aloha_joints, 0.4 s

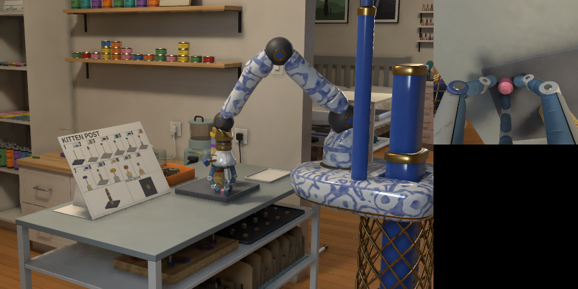R joints -47 40 -23 112 28 34 47, 432 207 41, -1 1 -100, 74 -67 -1, 34, tips 0 -26 146, 20 12 146, -21 13 145. Torso joints 509. Base. Camera -749 2000 620, 55 -81 -19, -83 -56 0
[-0.826, 0.696, -0.402, 1.963, 0.491, 0.588, 0.825, 0.24, 0.000, -0.026, 0.146, 0.020, 0.012, 0.146, -0.021, 0.013, 0.145, 0.509, 0.000, 0.000, 0.000]

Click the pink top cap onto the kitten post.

[-0.824, 0.696, -0.399, 1.964, 0.493, 0.584, 0.822, 0.27, 0.000, -0.026, 0.146, 0.024, 0.014, 0.147, -0.024, 0.013, 0.147, 0.509, 0.000, 0.000, 0.000]
